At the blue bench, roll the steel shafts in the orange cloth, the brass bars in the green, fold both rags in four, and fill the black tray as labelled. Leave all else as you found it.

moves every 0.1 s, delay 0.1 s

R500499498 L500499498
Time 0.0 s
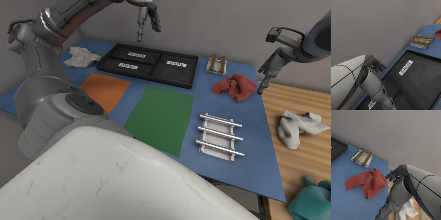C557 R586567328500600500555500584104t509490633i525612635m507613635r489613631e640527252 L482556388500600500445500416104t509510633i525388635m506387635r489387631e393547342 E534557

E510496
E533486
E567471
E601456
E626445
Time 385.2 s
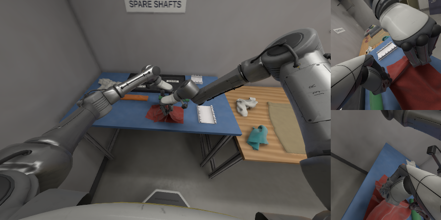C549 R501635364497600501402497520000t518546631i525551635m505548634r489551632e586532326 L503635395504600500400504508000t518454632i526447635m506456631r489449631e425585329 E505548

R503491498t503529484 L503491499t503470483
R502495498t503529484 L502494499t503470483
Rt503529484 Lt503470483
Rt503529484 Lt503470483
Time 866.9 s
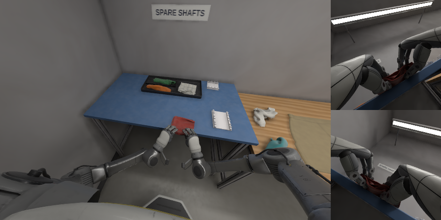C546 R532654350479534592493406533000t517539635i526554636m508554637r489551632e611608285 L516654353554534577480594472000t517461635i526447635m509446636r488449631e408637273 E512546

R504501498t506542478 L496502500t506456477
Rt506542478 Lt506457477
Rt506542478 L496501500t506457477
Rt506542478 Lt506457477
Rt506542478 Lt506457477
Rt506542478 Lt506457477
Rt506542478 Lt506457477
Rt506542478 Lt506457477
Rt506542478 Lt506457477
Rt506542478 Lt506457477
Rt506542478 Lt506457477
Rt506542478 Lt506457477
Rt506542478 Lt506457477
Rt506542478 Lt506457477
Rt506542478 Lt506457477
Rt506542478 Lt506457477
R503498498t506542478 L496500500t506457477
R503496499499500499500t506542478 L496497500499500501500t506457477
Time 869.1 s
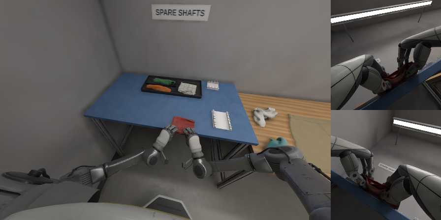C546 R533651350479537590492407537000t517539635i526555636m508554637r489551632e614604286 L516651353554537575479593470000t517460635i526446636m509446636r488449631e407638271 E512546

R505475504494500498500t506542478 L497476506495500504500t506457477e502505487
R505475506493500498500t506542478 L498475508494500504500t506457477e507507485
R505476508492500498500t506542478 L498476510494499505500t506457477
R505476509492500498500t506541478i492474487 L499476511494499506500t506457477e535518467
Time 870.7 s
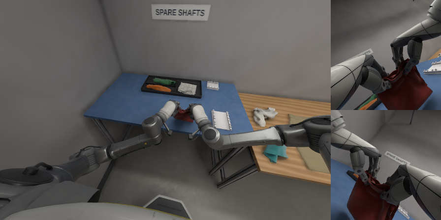C546 R536621368484569571485427567000t517539635i526555636m508554637r489551632e626569295 L520621371543569559461573444000t517460635i526446636m509446636r488449631e410626297 E512546

R507482516495500498500t506542478e503476503 L500481518496499504500t506457477
R508482516495501499500t506542478e501479503 L500482518497499504500t506457477
R508482516496501499500t506542478e501478503 L500482518497499503500t506457477
R507483515497500499500t506542478 L499483517498499503500t506457477
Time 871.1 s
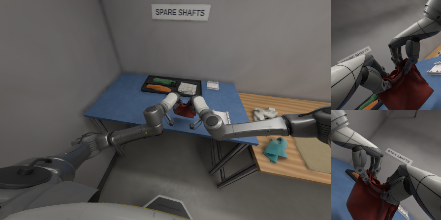C546 R537614374484574566484432572000t517539635i526555636m508554637r489551632e626560297 L522614378540573555457568440000t517460635i526446636m509445636r488449631e411618308 E512546

R507485513497500498500t506542478 L498485515498499503500t506457477
R506488510t506542478 L498489512t506457477
R506491506499501499500t506542478 L497492508499500502500t506457477
R505495503t506542478 L496495505t506458477
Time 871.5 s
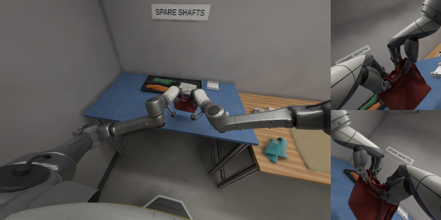C546 R538609380485576563483435574000t517539635i526555636m508554637r489551632e626555297 L523609383538576553456565438000t517460635i526445636m509445637r488449631e412613314 E512546

Rt506542478 Lt506458477
Rt506542478 L495498501500499501500t506458477
Rt506542478 Lt506458477
Rt506542478 L496499501t506458478
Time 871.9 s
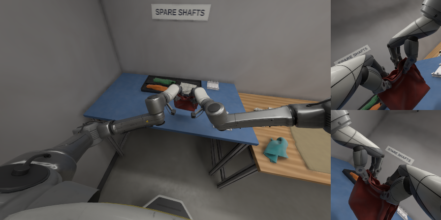C546 R538608381485576563484435574000t517539635i526555636m508554637r489551632e626555298 L523608384538576552456564438000t517460635i526445636m509445637r488449631e412612315 E512546

Rt506542478 Lt506458478
Rt506542478 Lt506458477
Rt506542478 Lt506458477
Rt506542478 Lt506458477
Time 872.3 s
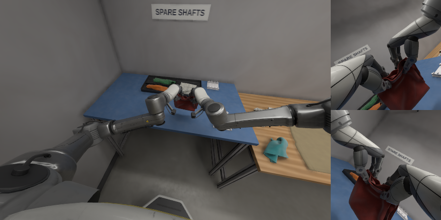C546 R538608381485576563484435574000t517539635i526555636m508554637r489551632e626555298 L523609384538576552456564438000t517460635i526445636m509445637r488449631e412612315 E512546

Rt506542478 Lt506458477
Rt506542478 Lt506458478
Rt506542478 Lt506458478
Rt506542478 Lt506458478
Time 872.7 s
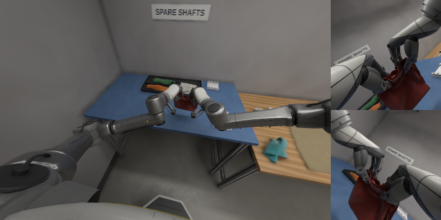C546 R539608381485576563484435574000t517539635i526555636m508554637r489551632e626555298 L523608384538576552456564438000t517460635i526445636m509445637r488449631e412612315 E512546

Rt506542478 Lt506458477
Rt506542478 Lt506458477 B504500500
Rt506542478 Lt506458477 B511499500
Rt506542478 Lt506458478 B519499500
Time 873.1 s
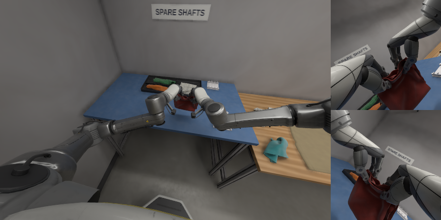C546 R539608381485576563484435574000t517539635i526555636m508554637r489551632e626555299 L523608384538576552456565438000t517460635i526445636m509445637r488449631e413612317 E512546

R505501502499500499500t506542478 Lt506458478 B527499500
Rt506542478 Lt506458478 B535499500
Rt506542478 Lt506458477 B541498500
Rt506542478 Lt506458477 B546498500
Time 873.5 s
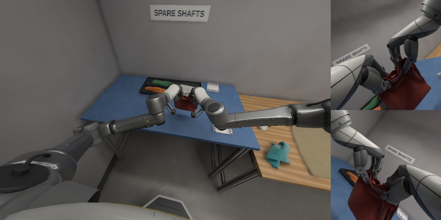C546 R539608381485576563483435575000t517539635i526555636m508554637r489551632e626554299 L523609384538576552456564438000t517460635i526445636m509445637r488449631e412612316 E512546

Rt506542478 Lt506458477 B550498499
Rt506542478 Lt506458478 B553498499
Rt506542478 Lt506458478 B554497500
Rt506542478 Lt506458478 B554497500
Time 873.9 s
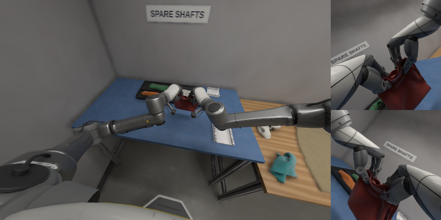C546 R539608381485576563483436575000t517539635i526555636m508554637r489551632e626554301 L523609384538576552456564438000t517459635i526445636m509445637r488449631e413612318 E512546

Rt506542478 Lt506458478 B553498500
Rt506542478 Lt506458478 B550498500
Rt506542478 Lt506458478 B546498500
Rt506542478 Lt506458478 B540498500
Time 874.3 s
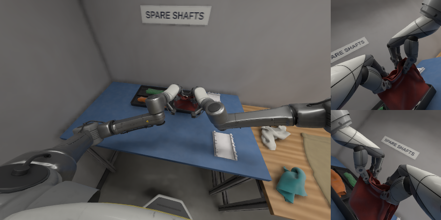C546 R538608380485577563483436575000t517539635i526555636m508554637r489551632e626554299 L523609383538577552456564438000t517459635i526445636m509445637r488449631e412612316 E512546

Rt506542478 Lt506458478 B534499499
Rt506542478 Lt506458478 B527499500
Rt506542478 Lt506458478 B520499500
Rt506542478 Lt506458478 B511499500
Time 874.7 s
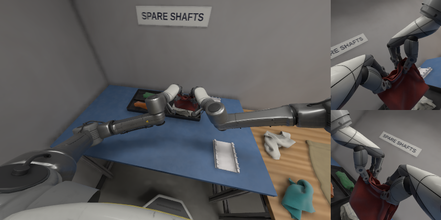C546 R538608380485577563483436575000t517539635i526555636m508554637r489551632e626554297 L523609383538577552456564438000t517459635i526445636m509445637r488449631e412612315 E512546

Rt506542478 Lt506458478
Rt506542478 Lt506458478
Rt506542478 Lt506458478
Rt506542478 Lt506458478
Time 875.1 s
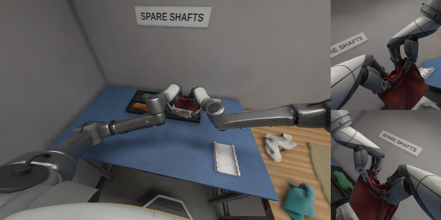C546 R538608380485576563483436575000t517539635i526555636m508554637r489551632e626554297 L523608383538576552456564438000t517459635i526445636m509445637r488449631e412612314 E512546

Rt506542478 Lt506458478
Rt506542478 Lt506458478
Rt506542478 Lt506458478
Rt506542478 Lt506458478
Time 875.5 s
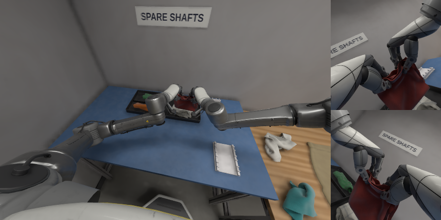C546 R538608380485577563483436575000t517539635i526555636m508554637r489551632e626554297 L523609384538577552456564438000t517459635i526445636m509445637r488449631e412612315 E512546

Rt506542478 Lt506458478
Rt506542478 Lt506458478
R500499499500500500500t506542478 L500499499500500500500t506458478
Rt506542478 Lt506458478
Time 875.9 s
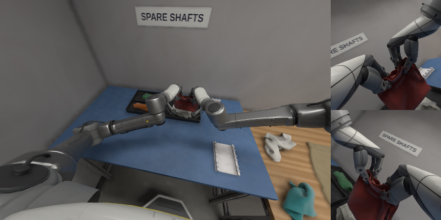C546 R539608381485576563483436575000t517539635i526555636m508554637r489551632e626554298 L523608384538576552456564438000t517459635i526445636m509445637r488449631e412612315 E512546

Rt506542478 Lt506458478
Rt506542478 Lt506458478
Rt506542478 Lt506458478
Rt506542478 Lt506458478
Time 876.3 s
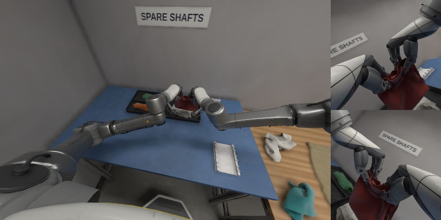C546 R538608380485576563483436575000t517539635i526554636m508555637r489551632e626554298 L523608383538576552456564438000t517459635i526446636m509445637r488449631e412612315 E512546

Rt506542478 L498499500t506458478
R501499501t506542478 L499499502t506458478
R501500503t506542478 L499499504t506458478
R502500506t506542478 L500500507t506458478
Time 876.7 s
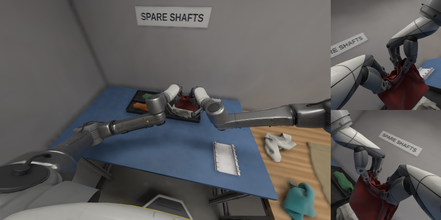C546 R538608381485576563483436575000t517539635i526554636m508555637r489551632e626554298 L523609384538576552456564438000t517459635i526446636m509445637r488449631e412612315 E512546

R503500510t506542478 L500500511t506458478
R504501515t506542478 L501500516t506458478
R505502520t506542478e493502506 L502501520t506458478
R506502523t506542478e492501507 L502502524t506458478
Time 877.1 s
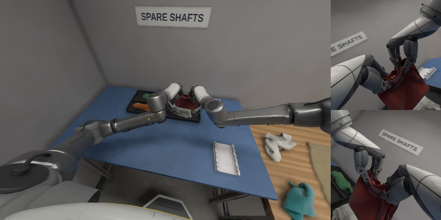C546 R539609386485577563483436575000t517539635i526554636m508555637r489551632e624555299 L524609389538577552456564438000t517459635i526446636m509445637r488449631e415611317 E512546

R506502526t506542478e491501508 L503502527t506458478
R506503527t506542478 L503502528t506458478
R506503527t506542478 L503503528t506458478
R506503526t506542478 L503503528t506458478e514492509
